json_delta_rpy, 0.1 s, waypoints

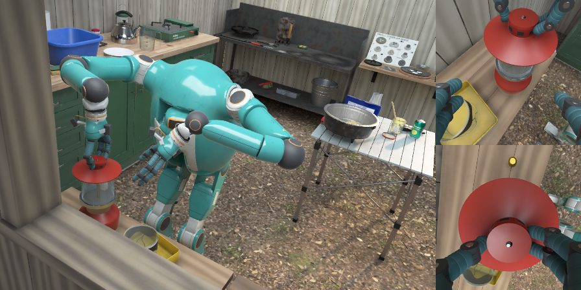R 526 -22 262, 0 -1 -100, -95 -30 0, 45, tips 0 -32 146, 12 31 146, -12 30 146. L 462 102 255, 39 -55 -74, -82 -57 0, 113, tips 0 66 146, 12 -64 147, -12 -64 147. Base. Camera 1249 728 912, -79 -38 -48, -49 86 13

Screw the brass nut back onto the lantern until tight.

{"right": {"position": {"x": 0.0, "y": -1.3, "z": -10.1}, "rotation": {"roll": -0.3, "pitch": 0.4, "yaw": 0.4}, "grip": 0.24, "thumb": {"thumb_x": 0.0, "thumb_y": 11.8, "thumb_z": -2.6}, "index": {"index_x": 0.0, "index_y": -9.6, "index_z": -2.3}, "middle": {"middle_x": 0.0, "middle_y": -8.8, "middle_z": -1.6}}, "left": {"position": {"x": -0.7, "y": -0.5, "z": 0.2}, "rotation": {"roll": 0.2, "pitch": 0.5, "yaw": 0.9}, "grip": 0.89, "thumb": {"thumb_x": 0.0, "thumb_y": -0.1, "thumb_z": 0.1}, "index": {"index_x": 0.0, "index_y": 0.2, "index_z": -0.1}, "middle": {"middle_x": 0.0, "middle_y": 0.5, "middle_z": -0.1}}, "base": {"forward": -0.2, "left": 0.4, "turn_left": 0.0}}
